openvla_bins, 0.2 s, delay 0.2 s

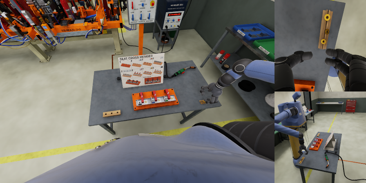R 591 55 865, -1 53 85, 22 83 -52, 36, tips 0 -34 161, 15 24 159, -15 25 159. Base. Head -8 58. Camera 843, -1 -53 -85

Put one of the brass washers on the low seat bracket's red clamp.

129 132 133 128 128 129 52 128 128 128 128 128 128 128 128 128 128 128 128 128 128
